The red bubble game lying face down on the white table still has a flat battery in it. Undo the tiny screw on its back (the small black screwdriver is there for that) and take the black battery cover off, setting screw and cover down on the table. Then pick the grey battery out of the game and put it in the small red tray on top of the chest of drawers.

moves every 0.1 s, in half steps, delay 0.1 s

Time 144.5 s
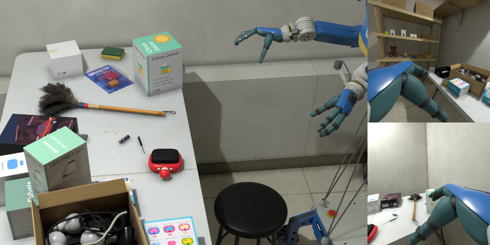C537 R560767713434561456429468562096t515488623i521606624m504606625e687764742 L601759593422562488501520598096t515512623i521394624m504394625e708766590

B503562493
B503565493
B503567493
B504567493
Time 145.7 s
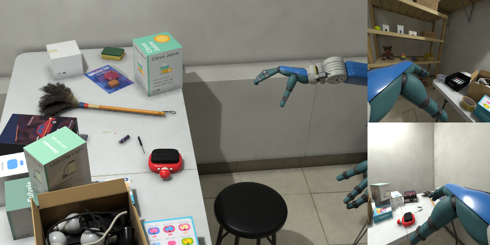C537 R571767646432562461432467566096t515488623i521606624m504606625e700764669 L605760523422562493506519598096t515512623i521394624m504394625e711767516

B503506500
B511510500
B522522500
L494502492 B532532500
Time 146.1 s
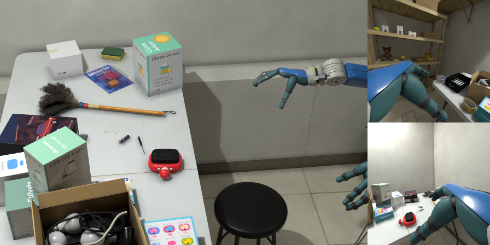C537 R569767644432561460432468566096t515488623i521606624m504606625e698764665 L603759521422562492506520598096t515512623i521394624m504394625e709767512

B537537500
B537537500
B531531500
B521521500
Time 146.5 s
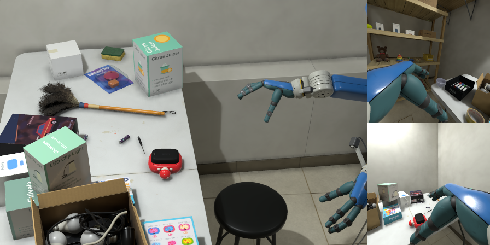C537 R554767623432562461432467566096t515488623i521606624m504606625e686764647 L588760501422562493506519598096t515512623i521394624m504394625e697766494

B510508500
B507500500
B516498500
B529499500
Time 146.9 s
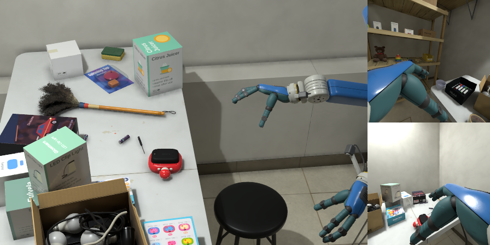C537 R551766620432561461432467566096t515488623i521606624m504606625e680763642 L584760497422562493506520598096t515512623i521394624m504394625e691767489

B541500500
B551502501
B558502501
B563502500
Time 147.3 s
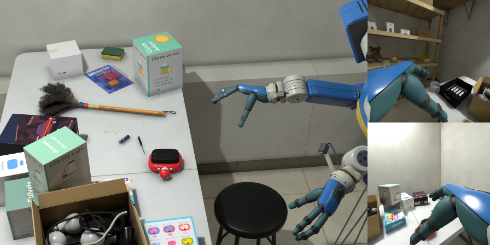C537 R531767619432561460432468566096t515488623i521606624m504606625e664764640 L565760496422562492506520598096t515512623i521394624m504394625e675766487

B564500500
B562500500
B558500500
B551500500
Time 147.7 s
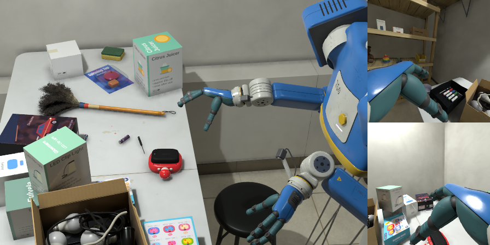C537 R504767614432562460432467566096t515488623i521606624m504606625e636764636 L538760492422562492506520598096t515512623i521394624m504394625e648766483

B541500501
B529500501
B518500500
B508501496
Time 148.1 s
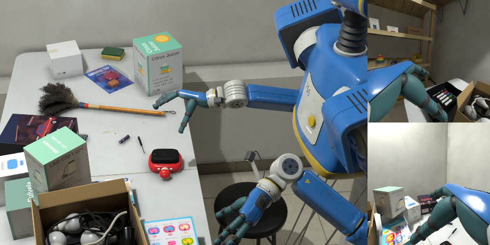C537 R487768612432562460432468566096t515488623i521606624m504606625e618764634 L521760489422562492506520598096t515512623i521394624m504394625e630766481

B508504485
B516508467
B524511452
B529512444
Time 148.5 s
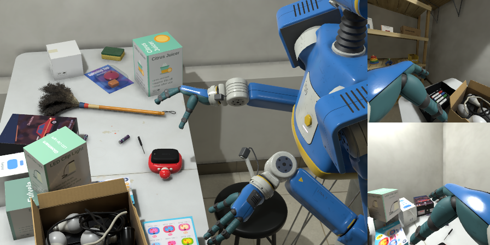C537 R488766619429561465437467570096t515488623i521606624m504606625e617764631 L514759494421561497512520597096t515512623i521394624m504394625e621766478

B529512444
B524511453
B516507469
hold
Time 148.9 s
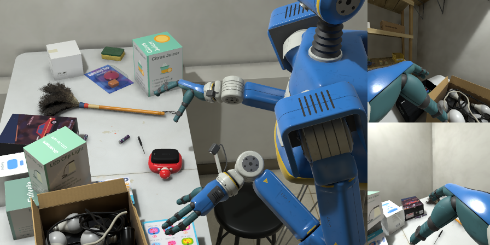C537 R486767629425562476448468579096t515488623i521606624m504606625e618764623 L492760502422562509527519594096t515512623i521394624m504394625e597766471

hold
hold
hold
hold
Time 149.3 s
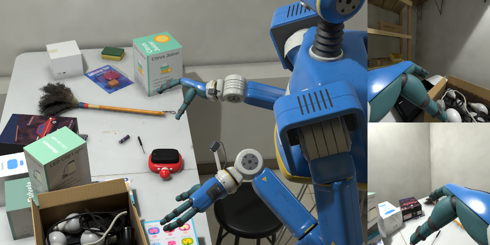C537 R487767631425561477449467579096t515488623i521606624m504606625e618764622 L493759504422562510528520594096t515512623i521394624m504394625e594766471

hold
hold
hold
hold
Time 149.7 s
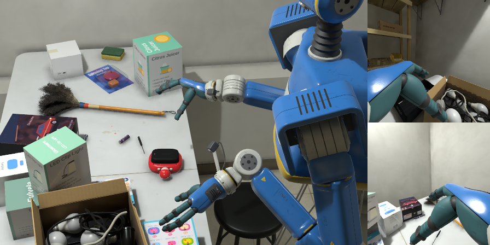C537 R487767631425562477449467579096t515488623i521606624m504606625e617764622 L492760504422562510528520594096t515512623i521394624m504394625e594766471

hold
hold
hold
R496502500502498498500
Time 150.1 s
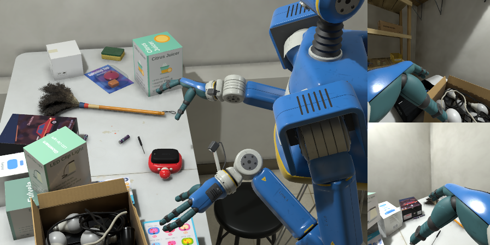C537 R487767631425562477449467579096t515488623i521606624m504606625e617764622 L492760504422562510528520594096t515512623i521394624m504394625e594766471

R490508502506494494500e485502515
R478518505512488488500e473502529
R467526513521482483500e458502544
R457532518527478477500e446500558
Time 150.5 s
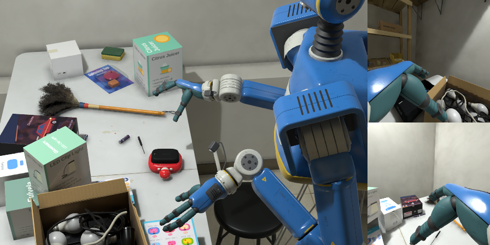C537 R484770632430567476442466574096t515488623i521606624m504606625e615764625 L493760504422562510528520594096t515512623i521394624m504394625e594766471

R449534528531472473500e433496569
R442530540535470471500e421488575
R438520554539466469500e413478579
R437508566541464468500e405468580
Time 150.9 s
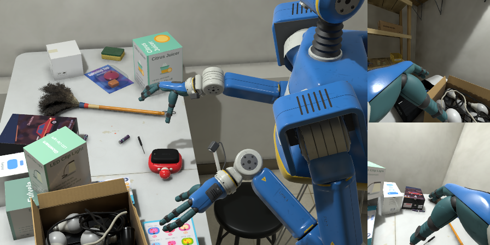C537 R474778638448584482423464553096t515488623i521606624m504606625e602763639 L492760504422562510528520594096t515512623i521394624m504394625e594767471

R437494578539462465500e399460578
R439476584537462467500e397450574
R445456586535460469500e399442566
R453438582529460471500e406434558
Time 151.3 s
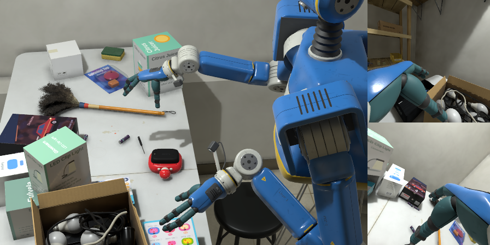C537 R462777655473596495406474521096t515488623i521606624m504606625e582755654 L492760504422562510528520594096t515512623i521394624m504394625e594766471

R463428575521462475500e414434549
R476424563515462479500e425436537
R486428548507464480500e433442525
R495436534501466482500e441450518
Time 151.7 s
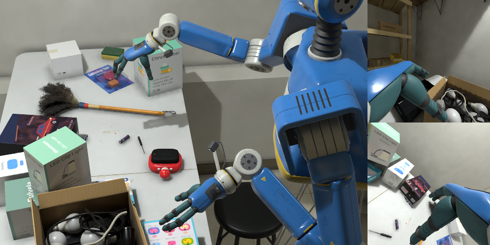C537 R455763670490599504401490492096t515488623i521606624m504606625e564742665 L492760504422562510528520594096t515512623i521394624m504394625e594767471

R501448520497470484500e451458512
R504460510496476490500e466470507
R504472504496486494500e478482501
R504486500
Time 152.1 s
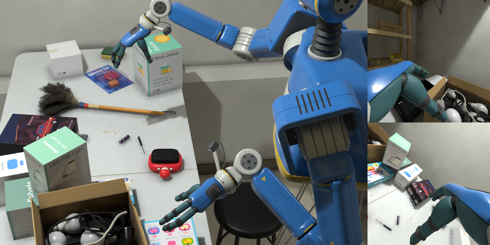C537 R455754675499600501404499473096t515488623i521606624m504606625e554733668 L492760504422562510528520594096t515512623i521394624m504394625e594766471

hold
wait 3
R502496496
R504494494
hold
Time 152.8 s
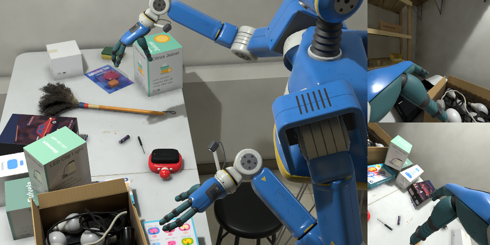C537 R455753675500600500404500472096t515488623i521606624m504606625e553733668 L492760504422562510528520594096t515512623i521394624m504394625e595766471

hold
hold
L493496524496510502500t500496501i500505501m500505500
L482494551492522504500
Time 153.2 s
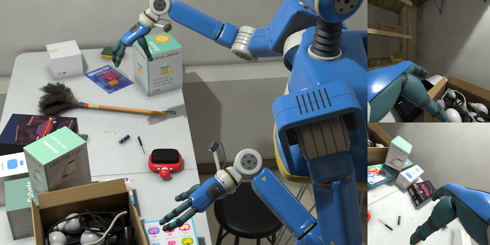C537 R456753674500600500404500472096t515488623i521606624m504606625e553733668 L492760504422562510528520594096t515512623i521395624m504394625e595766471

L473492573490530506500i500507501m500505500
L471492585488536506500t500494500m500505500e446510500
L468492591488538508500t500494501m500501500e438510500
L468492591488538508500t500480502i500511501m500506500e436508502
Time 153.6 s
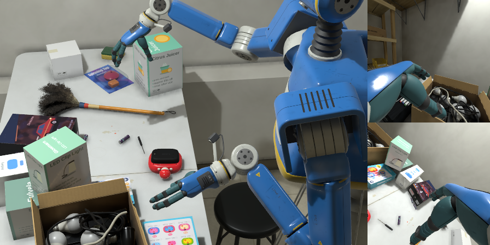C537 R456753674500600500404500472096t515488623i521606624m504606625e553733668 L487759520424561522547529584089t515505624i521403626m504401625e587768471

L468490591488538508500t500493501i500504500m500503500e434506505
L468490591486538505500t500483501i500511501m500508500e434504507
L468490591486538505500t500509498i500494499m500499500e430502509
R502496498500498500500 L468490591488538506500e428500511
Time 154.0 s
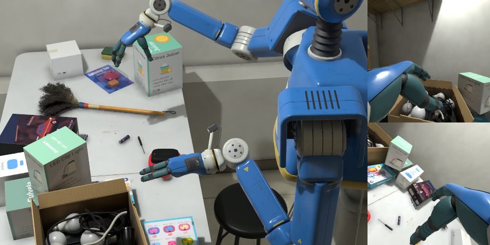C537 R456753674500600500404500472096t515488623i521606624m504606625e553733668 L480757540428560536565539566066t515490626i521412627m504407625e574770473

L468490591488538508500e426498511
L466490591488538508500e421494513
R502496496 L467488589488538508500t500502500e419488515
L466488591488540506500e415484517
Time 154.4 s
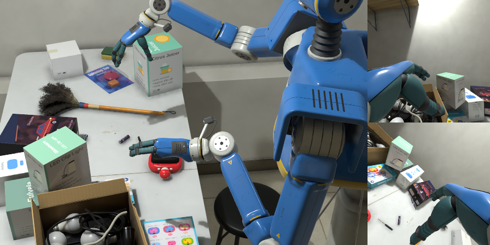C537 R456753674500600500404500471096t515488623i521606624m504606625e553733668 L473756560436561548577547543084t515502624i521404625m504403625e559769476

L468490591488538506500e415478519
L468490591488538506500e413472521
L466488591488538508500e411466525
L466488591488538506500e411462527
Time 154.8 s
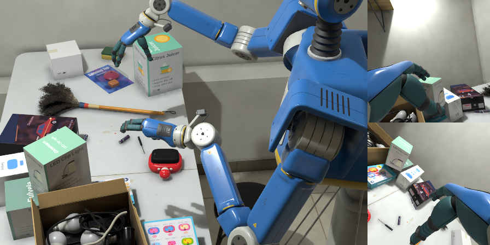C537 R456753674500600500404500471096t515488623i521606624m504606625e553733668 L467755579448563557583553516085t515503624i521404625m504403625e542765480

L466488593488538506500e409454531
L466488593486538505500
L466488591486538507500
L466488591488538508500
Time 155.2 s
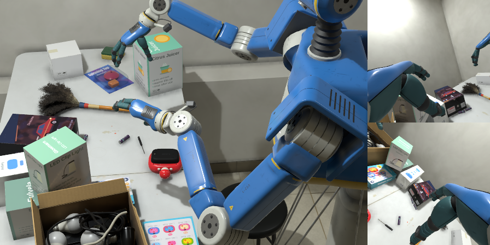C537 R456753674500600500404500471096t515488623i521606624m504606625e553733668 L460753599461567563581557489085t515503624i521403625m504403625e524756486

L466488593488538506500e414422547
L466488593488538506500e416410555
L466488595488538506500e421400565
L468490591488538506500
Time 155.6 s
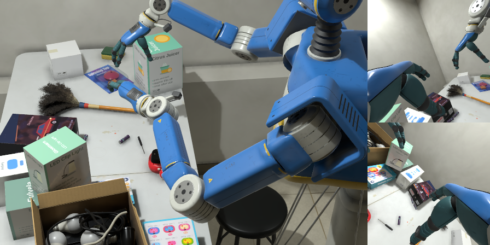C537 R456753674500600500404500471096t515488623i521606624m504606625e553733668 L454752619475572565572559463085t515503624i521403625m504403625e507742496

L471488577488532506500
L478488557492524504500
L489490532496514502500
hold
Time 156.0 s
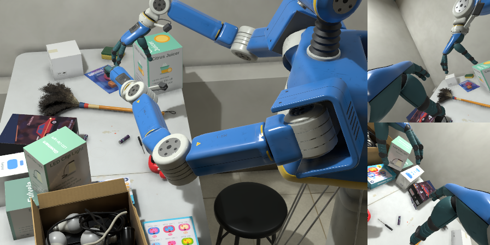C537 R456753674500600500404500471096t515488623i521606624m504606625e553733668 L448751634486576564561558445085t515503624i521403625m504403625e497722509

L502496496
hold
hold
hold
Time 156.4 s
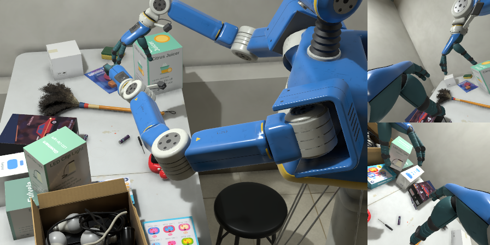C537 R456753674500600500404500471096t515488623i521606624m504606625e553733668 L448750634486576564560558445085t515503624i521403625m504403625e496720511

hold
L504494496
hold
hold
hold
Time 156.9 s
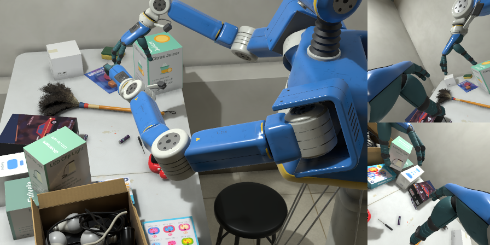C537 R456753674500600500404500471096t515488623i521606624m504606625e553733668 L448750634486576564560558445085t515503624i521403625m504403625e496720510

hold
Rm500499500
Ri498500500m500485500
Ri496500500m500453485
Ri495500500m501445465
Rm502458453
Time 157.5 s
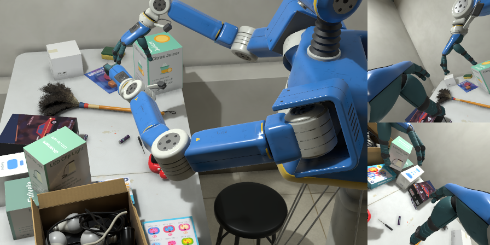C537 R456753674500600500404500471093t515488623i519606624m504586624e553733668 L448750634486576564560558445085t515503624i521403625m504403625e496720510

Ri498500500m502482464
hold
hold
hold
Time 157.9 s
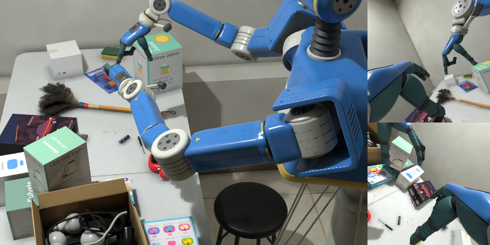C537 R456753674500600500404500471072t515488623i516605624m506544576e553733668 L448750634486576564560558445085t515503624i521403625m504403625e496720510

R502498498 L504498496
R502506498e498508500 L504506496e502508504
R502516498e498518500 L502516498e500516506
R502526496e498530500 L502526498e500526506
